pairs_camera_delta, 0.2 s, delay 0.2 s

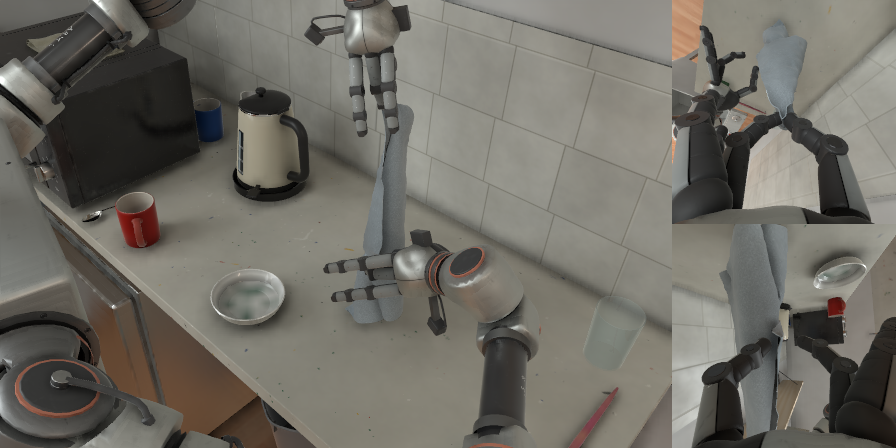R 81 57 982, -44 -6 90, -87 30 -40, 29, tips 0 -24 144, 23 103 129, 0 23 147, -23 103 129. L 77 -186 921, 25 79 56, 26 -61 75, 0, tips 0 8 145, 23 -78 145, 0 -8 147, -23 -77 145. Base. Camera 857, 1 -79 -61

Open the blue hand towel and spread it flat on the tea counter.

R: position x=-12 y=+4 z=+7 rotation rx=+0.2 ry=+6.0 rz=+4.9 grip=-2 thumb thumb_x=+0 thumb_y=+1 thumb_z=+0 index index_x=+0 index_y=+0 index_z=+0 middle middle_x=+0 middle_y=-1 middle_z=-1 ring ring_x=+0 ring_y=+0 ring_z=+0 | L: position x=+0 y=+0 z=+0 thumb thumb_x=+0 thumb_y=-33 thumb_z=-23 index index_x=+0 index_y=+0 index_z=+0 middle middle_x=+0 middle_y=+47 middle_z=-39 ring ring_x=+0 ring_y=-1 ring_z=+0 | base forward=+0 left=+0 turn_left=+0.0
